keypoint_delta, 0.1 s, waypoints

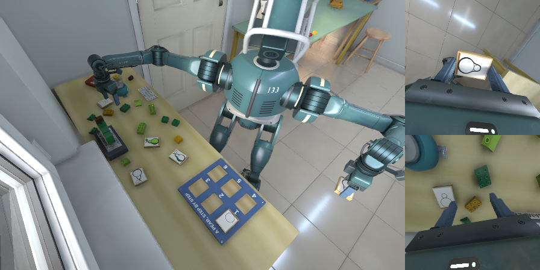R -438 723 801, 2 100 -1, 84 -2 -54, 76. L 550 657 312, 6 100 -5, -61 0 -79, 72. Base. Camera 798, 4 78 63, 100 -5 0

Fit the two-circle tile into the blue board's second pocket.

R445511532499498504495500498 L501500499503499507492500493 B500500500
